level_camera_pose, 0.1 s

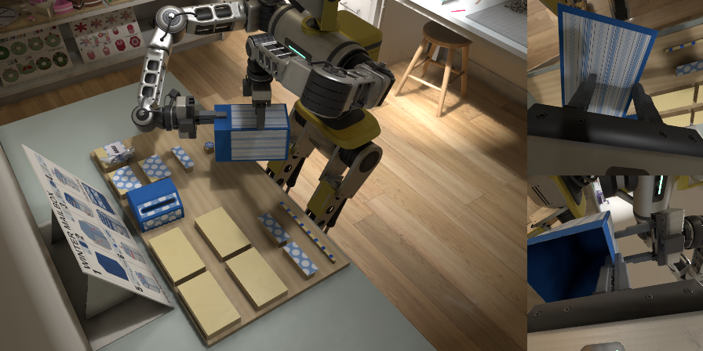R -98 823 1072, 100 1 7, 1 -100 0, 2. L 3 811 1056, 0 100 -1, 7 -1 -100, 55. Base. Camera 1018, 1 70 72, 100 -2 0
R476706518600501507501400500002 L501703514500600499507499400055 B500500500

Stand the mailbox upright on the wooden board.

R476706518600500507500400500000 L501702514500600498507498400055
